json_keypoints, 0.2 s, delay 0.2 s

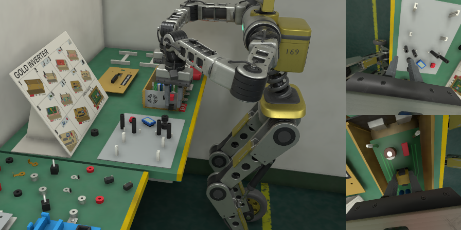R 395 -16 72, 0 0 -100, -100 5 0, 29. L 330 324 137, 0 0 -100, 99 -15 0, 29. Base. Camera 209 1457 710, 9 -87 -48, -99 -12 3
{"right": {"points": [395.6, -15.8, 191.9, 420.0, -16.7, 71.8, 370.7, -14.3, 71.9]}, "left": {"points": [329.8, 324.0, 256.7, 354.2, 320.4, 136.8, 306.1, 327.7, 136.6]}, "base": [0.0, 0.0, 0.000]}

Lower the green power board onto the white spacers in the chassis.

{"right": {"points": [395.4, -17.2, 163.8, 405.2, -16.5, 43.8, 385.0, -15.6, 43.8]}, "left": {"points": [329.9, 324.0, 256.6, 354.3, 320.5, 136.7, 306.2, 327.7, 136.5]}, "base": [0.1, 0.0, 0.000]}
